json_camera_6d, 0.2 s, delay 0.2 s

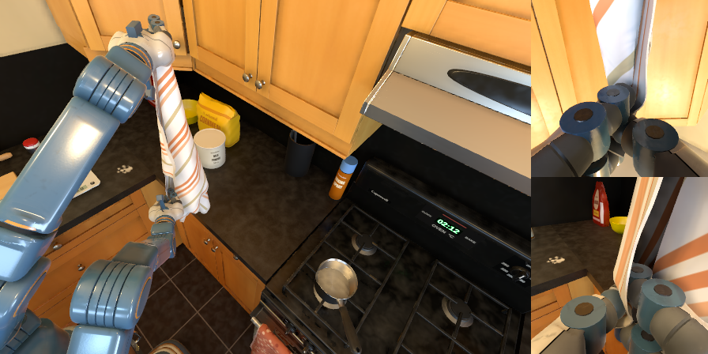R -340 72 901, -20 -58 79, 98 -9 18, 0, tips 0 0 113, 21 5 118, -22 2 116. L -222 -285 511, -1 -74 67, -100 -4 -6, 0, tips 0 -1 112, 24 4 113, -22 -1 116. Camera 1870, 8 -67 -74
{"right": {"position": [-0.340, 0.072, 0.901], "rotation": [0.040, -0.808, -0.587, 0.979, -0.085, 0.185], "gripper": 0.000, "thumb": [0.000, 0.000, 0.113], "index": [0.021, 0.005, 0.118], "middle": [-0.022, 0.002, 0.116]}, "left": {"position": [-0.222, -0.285, 0.511], "rotation": [-0.074, 0.667, 0.742, -0.997, -0.041, -0.062], "gripper": 0.000, "thumb": [0.000, -0.001, 0.112], "index": [0.024, 0.004, 0.113], "middle": [-0.022, -0.001, 0.116]}}

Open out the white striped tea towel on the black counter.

{"right": {"position": [-0.327, 0.090, 0.877], "rotation": [-0.078, -0.837, -0.541, 0.970, -0.190, 0.154], "gripper": 0.000, "thumb": [0.000, 0.014, 0.101], "index": [0.016, -0.009, 0.109], "middle": [-0.015, -0.010, 0.109]}, "left": {"position": [-0.235, -0.281, 0.525], "rotation": [-0.013, 0.685, 0.728, -0.999, -0.039, 0.020], "gripper": 0.000, "thumb": [0.000, -0.014, 0.101], "index": [0.015, 0.010, 0.108], "middle": [-0.016, 0.011, 0.108]}}
